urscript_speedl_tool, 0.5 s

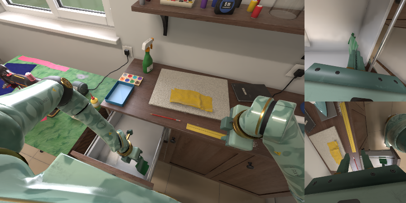R 248 426 203, 11 94 31, -30 33 -90, 35. L -74 744 199, 36 93 -12, 87 -38 -31, 2. Base. Head 20 52. Camera 1454, 0 79 62, 100 0 0

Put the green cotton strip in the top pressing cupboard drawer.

speedl(in_tool([0.000, 0.000, 0.000, 0.00, 0.00, 0.00]), a=5) # right
rq_move(174) # right
speedl(in_tool([-0.001, -0.052, 0.016, -0.05, 0.00, 0.00]), a=5) # left
rq_move(253) # left
set_base([0.000, 0.000, 0.000])
set_head([0.00, 0.00])
